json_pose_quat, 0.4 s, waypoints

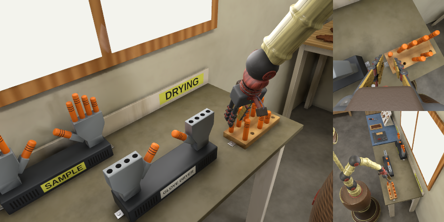R 513 16 120, 34 -22 -91, -45 -89 5, 32. Base. Camera 162 642 651, 62 -53 -57, -69 -72 -8
{"arm": {"position": [0.513, 0.016, 0.120], "rotation": [0.070, 0.953, -0.220, 0.195], "gripper": 0.032}, "base": [0.000, 0.000, 0.000]}

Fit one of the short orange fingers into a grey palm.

{"arm": {"position": [0.534, -0.005, 0.079], "rotation": [0.053, 0.949, -0.236, 0.204]}}
